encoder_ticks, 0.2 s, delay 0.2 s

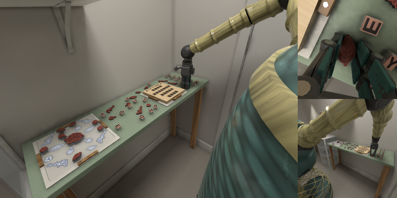R joints 155 60 -2 102 -65 -58 -3, 627 -622 20, 0 0 -100, 25 -97 0, 27. Torso joints 503. Base. Camera 158 164 453, 64 -58 -51, -70 -71 -8
3813,2728,2030,3210,1305,1386,2011,27,503,0,0,2048

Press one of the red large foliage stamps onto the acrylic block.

3822,2725,2028,3210,1309,1381,2008,0,503,0,0,2048
